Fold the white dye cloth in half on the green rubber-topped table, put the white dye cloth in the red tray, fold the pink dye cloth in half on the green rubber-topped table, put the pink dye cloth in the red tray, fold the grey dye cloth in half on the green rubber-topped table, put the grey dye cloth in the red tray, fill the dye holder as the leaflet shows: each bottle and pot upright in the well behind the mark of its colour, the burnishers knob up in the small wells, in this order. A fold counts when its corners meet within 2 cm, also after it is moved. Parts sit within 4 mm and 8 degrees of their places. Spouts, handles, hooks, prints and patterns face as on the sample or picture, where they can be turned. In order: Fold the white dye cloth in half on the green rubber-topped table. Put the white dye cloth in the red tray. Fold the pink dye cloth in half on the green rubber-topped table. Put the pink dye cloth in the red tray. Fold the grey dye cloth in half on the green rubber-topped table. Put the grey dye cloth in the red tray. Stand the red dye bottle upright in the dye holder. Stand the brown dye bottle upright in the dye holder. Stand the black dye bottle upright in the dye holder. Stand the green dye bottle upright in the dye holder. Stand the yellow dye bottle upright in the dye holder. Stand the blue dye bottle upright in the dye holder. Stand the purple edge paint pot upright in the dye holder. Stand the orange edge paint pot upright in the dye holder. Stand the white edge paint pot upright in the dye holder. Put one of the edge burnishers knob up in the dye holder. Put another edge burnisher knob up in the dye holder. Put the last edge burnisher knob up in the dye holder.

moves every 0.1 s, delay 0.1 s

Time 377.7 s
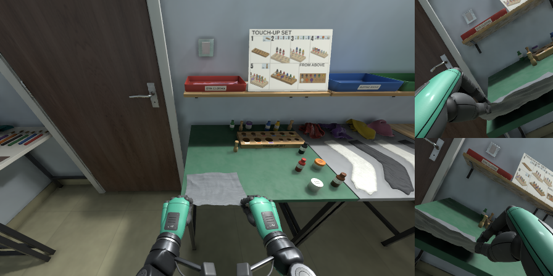C536 R531614314482576562500436577000t515540626i518553626m506545563r490543556l478542551e617577230 L486614314516575564501564423000t514457625i516447626m506455563r490457556l478458551e427602196 E500528

R500490499495500500500 L500490499495501500500e494503509
R500491499496500500500 L501491499496501500500
R500494499 L501494499
hold
hold
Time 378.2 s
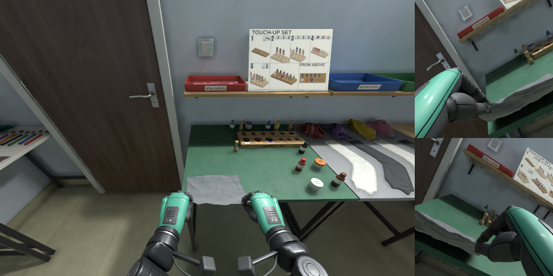C536 R531610313482580558500441581000t515540626i518553626m506545563r490543556l478542551e618575232 L486610313517579558500559419000t514457625i516447626m506455563r490457556l478458551e425603200 E500528

hold
R500500500502500500500 L499500500502500500500
R500499499504500500500 L499500500504500500500
R500498498506500500500 L500498500506500500500
R500497498508500500500 L500497499507500499500
R500495498509500500500 L500496499508500499500
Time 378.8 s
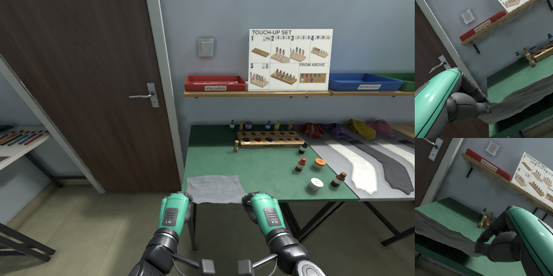C536 R531609313482577562500437578000t515540626i518553626m506545563r490543556l478542551e618575231 L486610313517576563500563423000t514457625i516447626m506455563r490457556l478458551e425602198 E500528

R500492498508500500500 L500495499508500500500
R500492498506500500500 L500495500506500500500
R500492499505500500500 L500495500505500500500
R500495500
R500498500
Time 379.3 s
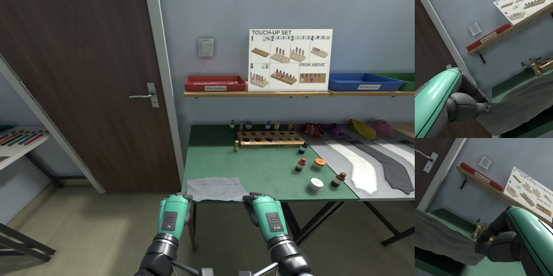C536 R531606312483568571500428569000t515540626i518553626m506545563r490543556l478542551e618575229 L486607313517568571500572431000t514457625i516447626m506455563r490457556l478458551e428600193 E500528

hold
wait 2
R500500504498500500500 L499499503497500500500
R500501508495500500500 L499499507495500500500
R500501510493500500500 L500499509493500500500
R500501510493500500500 L500500509493500500500
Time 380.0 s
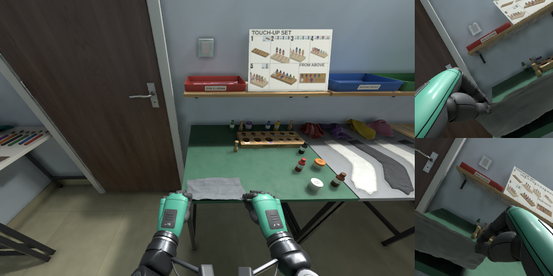C536 R531606315482571568500430572000t515540626i518553626m506545563r490543556l478542551e618575231 L485607315517571569500570428000t514457625i516447626m506455563r490457556l478458551e427602197 E500528

R500500510492500499500 L500500509492500500500
R499501511492500499500 L500500509492500500500
R499501512492499500500 L500500509491500500500
R500502512491499500500 L499500510491500500500
R500502512490500500500e500497515 L499500511490500500500
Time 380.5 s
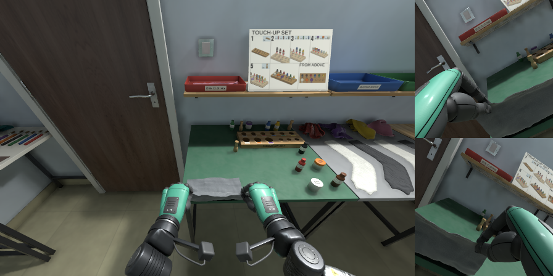C536 R531607319483579559499440580000t515540626i518553626m506545563r490543556l478542551e617576234 L486608319517579559500559420000t514457625i516447626m506455563r490457556l478458551e425605206 E500528

R500502512489500500500e498499516 L500501511489499500500
R500503513489499500500e496500514 L500502511489499500500
R500504513488499500500e496500515 L500502511488500500500
R499503513488499499500 L499502512488500500500
R499504512487499499500 L499503512487499500500
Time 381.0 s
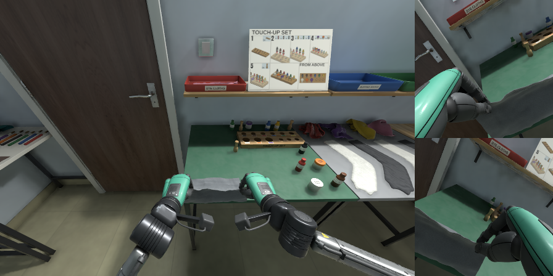C536 R531609326482590540499459591000t515540626i518552626m506545563r490543556l478542551e615576244 L486609325517590540501540409000t514457625i516447626m506455563r490457556l478458551e429609222 E500528

R499504513486500500500 L499504512486499500500
R500505514486500500500 L500505512486499500500e506500533
R500506514486499499500 L500506513486499500500e498497537
R500507514486499499500 L499506513485499500500e495494538
R499507515485499500500 L499507514485500499500e496492537
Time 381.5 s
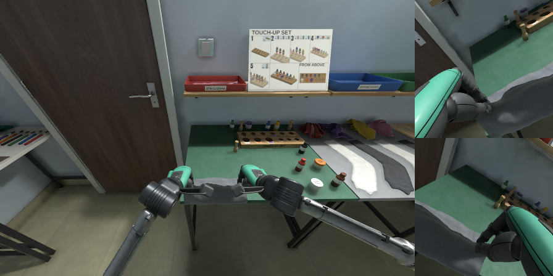C536 R531612332483597516497483599000t515540626i518552626m506545563r490543556l478542551e611577254 L485612330517597517503516401000t513456625i516447626m506455563r490457556l478458551e431609240 E500528

R499507516485499500500 L499507515486499499500e501492533
R499508517486499499500 L499508515486499500500e502491531
R500510518486499499500 L499509516486499499500e501489531
R500511518487500499500 L499510517486500499500e502489529
R499511517487500499500 L499511516487500499500e502489527
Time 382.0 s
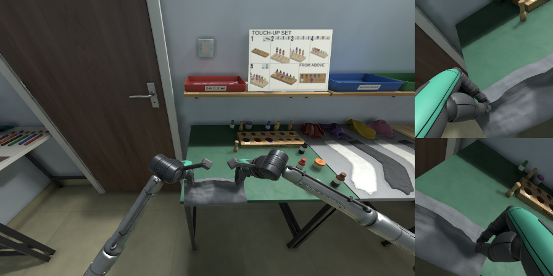C536 R527617341483598489495510599000t515540626i518552626m506545563r490543556l478542551e600578267 L482617337518598491505490401000t513456625i516447626m506455563r490457556l478458551e430604256 E500528

R499511516488499499500 L500511515488499499500e500487526
R500511516488499500500 L499511514488499500500e502488523
R500511514490500500500 L500511512489499500500e505489519
R499511512491500499500 L500511510491500499500e504490516
R499510511492500499500 L500511510492500499500e501490514
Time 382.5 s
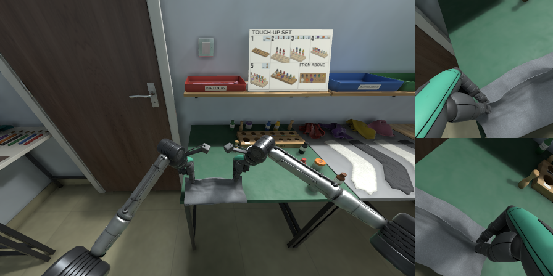C536 R530623348484594468495531595000t515540626i518552626m506545563r490543556l478542551e593578275 L485623344519593469505468405000t513456625i516447626m506455563r490457556l478458551e434598268 E500528

R500510510493500499500 L499511509493500500500e500491513
R500511510494500499500 L499510508494499500500e500492512
R500511508494500500500 L500510507494499500500e500492510
R500510507495500500500 L500510506495500499500e501491510
R500509507495500499500 L500509506495500499500e501491509
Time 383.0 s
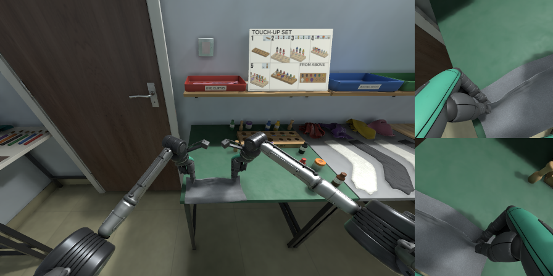C536 R530629352485589456495544590000t515540626i518552626m506545563r490543556l478542551e585577280 L485629348520589458505456410000t513456625i516447626m506455563r490457556l478458551e434593274 E500528

R500509507495500499500 L499509506495500500500e501492510
R500509506496499500500 L500509505495500500500e501493509
R500505504498500500500 L500505503e500496505
L500501501e500498501
hold
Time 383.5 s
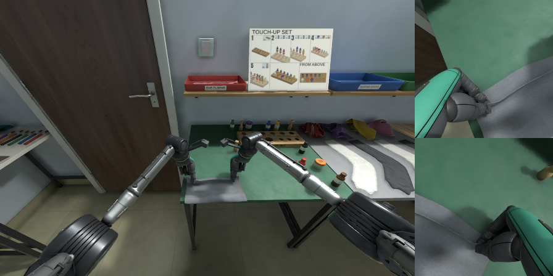C536 R530632355486585450495550587000t515540626i518552626m506545563r490543556l478542551e581577283 L485633350520585451505450414000t513456625i516447626m506455563r490457556l478458551e435590278 E500528

hold
hold
hold
R500500500
hold
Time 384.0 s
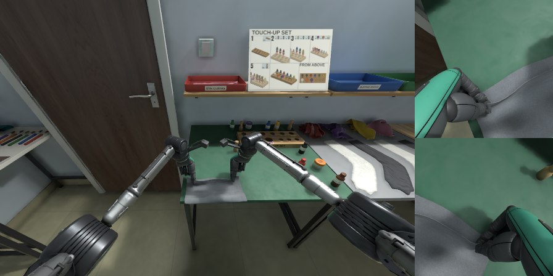C536 R530633355486586450495549587000t515540626i518552626m506545563r490543556l478542551e581577283 L485633350520585452505450414000t513456625i516447626m506455563r490457556l478458551e434590278 E500528

L500499500500499500500
R499500501499499500500 L500500501e497497502
R499501502 L500500502e496495504
R499501502 L499500503e496495504
Rt502519493i502482493m500500501r500500501l500500501 L500500502t503482493i503519492m500501501r500500501l500500501e497497503
R500500501t501511496i501490496m500499505r500499502l501498503 Lt502490497i502511496m500500502r500501502l501502504
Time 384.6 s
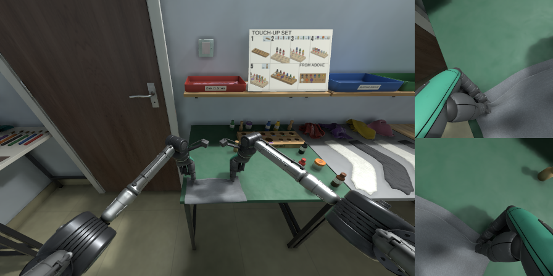C536 R530633355486585449494550586000t515540626i518552626m506545563r490543556l478542551e579577284 L485633351520585452505450414000t513456625i516447626m506455563r490457556l478458551e433588279 E500528

R500499501501500500500t501500498i499502499m500500506r500499505l501499505 L500499501501500500500t501502499i499501499m500503507r500502506l501502506
Rt500495499i498508500m500498508r500498508l500498504 Lt500508500i497494500m500502508r500502509l501502507
Rt500501498i498505500m500499507l500499503 L500500500t502505499i499498500m500501508
Rt501498499i498508499l500500502 L500500499501500500500t502506498i499495499m500499505l501501503
R500500500501500500500i499504500r500500502l501500502 Lt500504499m500500502
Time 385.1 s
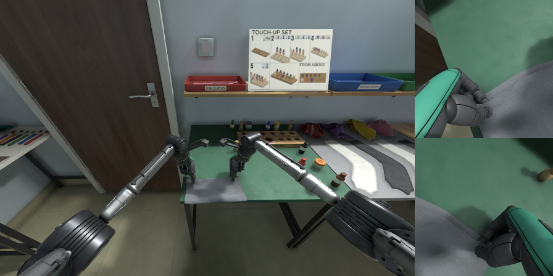C536 R530633356486586450494550587000t515537624i516555626m506543572r490541564l478540556e579576284 L485633351521586453505451413000t515462625i516444626m506457571r490460564l478461558e433588279 E500528

Rt500492500i499508500r500499501 L500500500t500508500i499492500m500500501
Rt500490500i499509500l500500502 Lt500510501i499490501m500500501
R501500500 Li499492500
Rl500500501
Rl501499501
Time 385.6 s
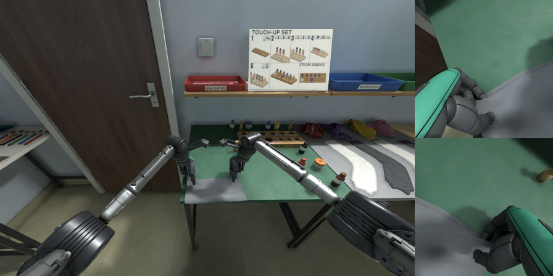C536 R530633356486586451494549587012t515527624i515566625m506543574r490540566l478540559e580577284 L485633351521586453505451413012t515473625i515434625m506457574r490460566l479461560e432588279 E500528

Li500499500
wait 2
R500497501502500500500 L500497501502500500500
R500493503505500501500i500501500 L500493503505500501500
R500489504508500501500 L500489504508500501500
R500487502509501501500t500499500 L500488502509500501500i500499500
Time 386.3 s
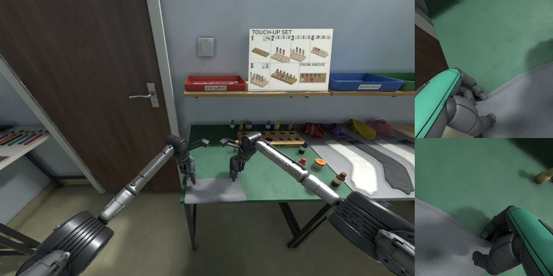C536 R530631357486588455494545589014t515526624i515567625m506543574r490540566l479539560e582577282 L485631352520588458506456411014t515474625i515433625m506457575r490460566l479461560e431589278 E500528

R500486499510501501500i500501500 L500486499510500500500t500501500
R500484498511500501500t500498500i500502500 L500484497511500500500
R500482497513500501500 L500483496513500501500t500502500i500498500
R500482495514500501500 L500482496514500501500t500501500i500499500
R500483493515500501500 L500483494514500501500t500502500i500498500
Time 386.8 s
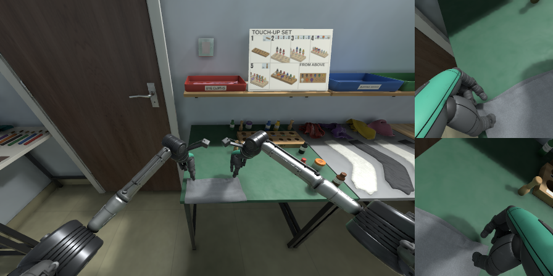C536 R530623357484595475494525597016t515525624i515569625m506543574r490540566l479539560e591578276 L485624352519596477506476403016t515475625i515432625m506457575r490460566l479461560e425591273 E500528

R500484491515500501500t500498500i500501500 L500484491515500501500t500501500i500499500
R501485488515500501500 L501485487515500501500t500501500i500498500
R501486485515500501500i500501500 L501486484515500501500i500499500
R501488482514500501500i500501500e521498478 L501488482514500501500t500501500
R500489480513500501500 L501490480513500501500
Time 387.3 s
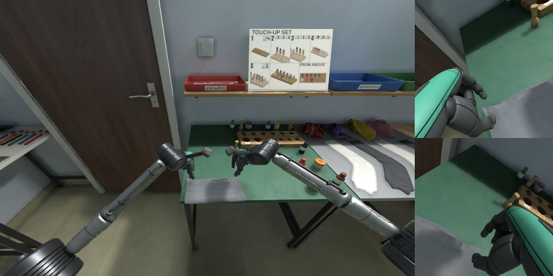C536 R530616353483599499494500600018t515523624i515570625m506543574r490540566l479539560e600579268 L485616348517598501507500400018t515476625i516430625m506457575r490460566l479461560e419594266 E500528

R500491480511500501500 L501491480512500501500t500502500i499499500
R500493481510500501500t500499500i499501500 L501494481510500501500t500501500
R501495483509500501500 L501495483509500500500t500501500e489501487
R501496485508500501500i500501500 L501496485508500500500i500499500
R500497489505500501500 L500497489505500501500
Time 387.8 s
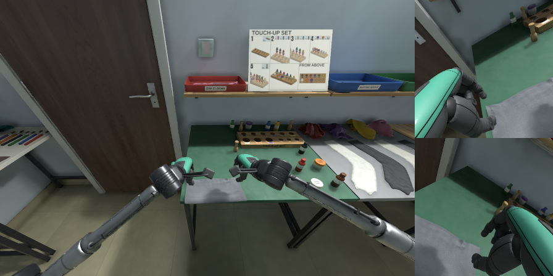C536 R527612344481596521493477597020t515522624i515571625m506543574r490540566l479539560e607578257 L482612339516596524508523403020t515478625i515429625m506457575r490460566l479461560e409597255 E500528

R500498495502500500500
L500500499
L500501500500500500500
L500500500
Lt500501500
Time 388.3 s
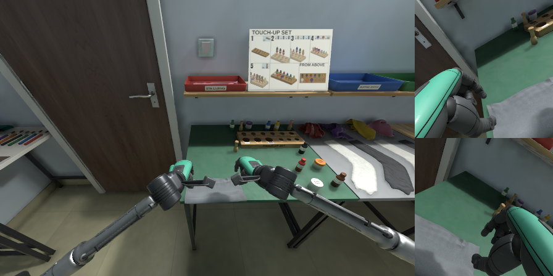C536 R531611341481595524494474596020t515522624i515572625m506543574r490540566l479539560e610578254 L485611337515595527506526404020t515478625i515428625m506457575r490460566l479461560e411597254 E500528

R500500498502499500500 L500500499502501500500
R500501496505499499500t501499500i500501500 L501502497504502501500
R500503494507498499500 L501503495507502502500i500499500
R500505493508498499500t500498500 L502504493508502502500
R499505491509498499500 L502505492509503502500t500501500i500499500
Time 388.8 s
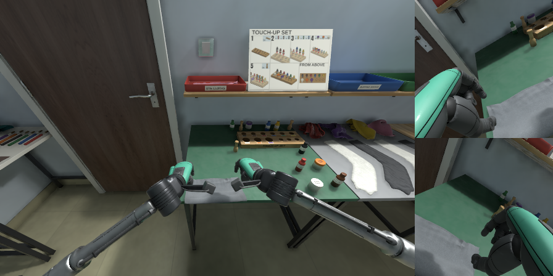C536 R531612340482593531492467594021t515521624i515573625m506543574r490540566l479539560e611579250 L486612335514593533504533406021t515478625i515428625m506457575r490460566l479461560e409597251 E500528

R498506490511498499500i500501500 L503507492510504503500
R499509490512497498500 L503509492512504503500t500502500i500499500
R499511489513496498500t500499500i500502500 L503511490513504503500t501501500
R498513487514496498500 L502513489513504503500t501502500i500498500
R498514486514497498500e499508479 L503515489513504503500t500501500i500499500
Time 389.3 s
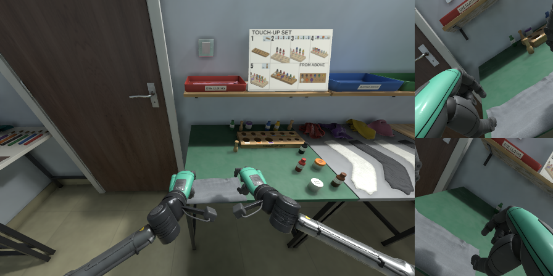C536 R530616335482585549486449585024t515520624i515574625m506543574r490540566l479539560e612582241 L487616331513585551495552415023t515480624i515426625m506457575r490460566l479461560e405598242 E500528

R498515487514497498500t500498500e497509479 L503516489514504503500t500502500i500498500
R498515488514497499500i500501500e495510478 L503516490514504503500t500501500i500499500
R498516488513498500500e493512478 L503516490512503502500t500502500i500498500
R498516489512499501500 L503516491511502500500t500501500i500499500
R498516490510499502500t500499500i500501500 L503516492510501498500t500502500i500499500e502503492
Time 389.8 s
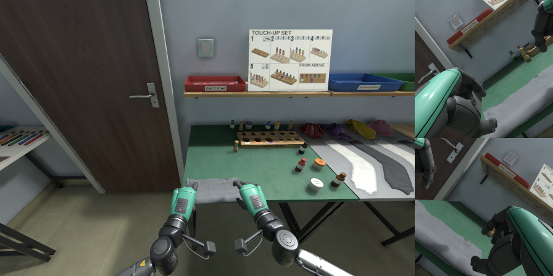C536 R526624330480572567480430569026t515518624i515576625m506543574r490540566l479539560e607587231 L485624327512572569488570429027t515482624i515424625m506457575r490460566l479461560e402599233 E500528

R498515491509499503500 L502515493509501498500t500501500
R498514492507499502500t500498500i500502500 L501514494507501499500t500501500i500499500
R498513493506499502500i500501500 L501514495506501499500t500501500
R499509495505500501500 L501509497505500499500
R499504497 L501504498
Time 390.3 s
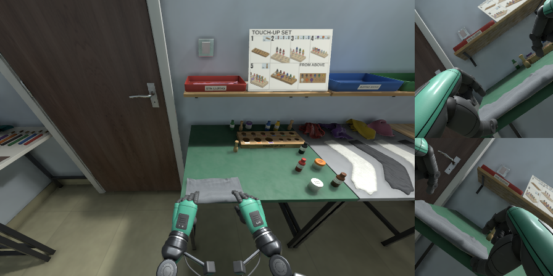C536 R528631325477562575482421559028t515517624i515577625m506543574r490540566l479539560e606590226 L490631324516562577488579440028t515483624i515423625m506457575r490460566l479461560e406600232 E500528

hold
hold
hold
R500502500500499500500 L500502501
R500504500501499501500 L500504501
R500505501 L500505500501501500500
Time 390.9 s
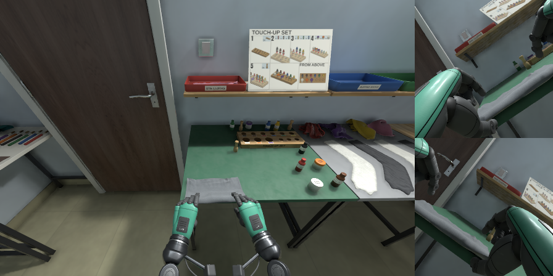C536 R527632325477560577482420557029t515516624i515577625m506543574r490540566l479539560e605591226 L490632323516560578488580441029t515484624i515423625m506457575r490460566l479461560e407600232 E500528

R500505501 L500505500
R499505501501499500500 L500506501501501500500
R500505501 L501506502
R500504501501499500500 L501505503501500499500
R500503502501499501500 L500503503502500499500
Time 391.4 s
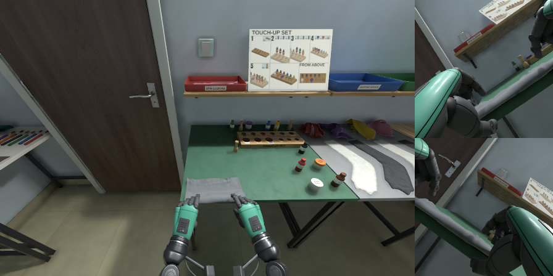C536 R527635325476558577482419556029t515516624i515577625m506543574r490540566l479539560e605592227 L490635324517559579487581443029t515484624i515423625m506457575r490460566l479461560e408601233 E500528

R500501503501500501500 L500501504
R499500505 L500500506
R499499507 L500499508
R500499508t500501500 L500499509
R500499507 L500499508
